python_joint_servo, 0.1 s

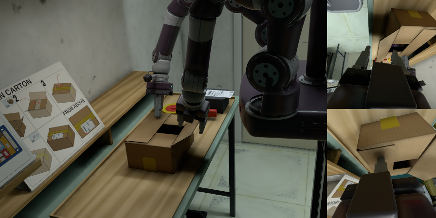R joints 8 44 28 84 47 35 46, 479 -151 141, 4 42 -91, -100 9 0, 0. L joints -16 -9 71 108 108 23 -10, 307 29 191, 18 -44 -88, 96 -10 25, 62. Torso joints 781. Base. Camera 69 1061 740, 28 -87 -41, -96 -26 -9
right.servo_j([0.133, 0.763, 0.486, 1.466, 0.817, 0.611, 0.808])
right.gripper.move(0.000)
left.servo_j([-0.284, -0.165, 1.235, 1.881, 1.894, 0.408, -0.166])
left.gripper.move(0.062)
torso.move(0.781)
base.move(0.000, 0.000, 0.000)

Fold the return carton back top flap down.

right.servo_j([0.133, 0.782, 0.491, 1.454, 0.825, 0.608, 0.799])
left.servo_j([-0.267, -0.010, 1.215, 1.775, 1.945, 0.419, -0.231])
torso.move(0.786)
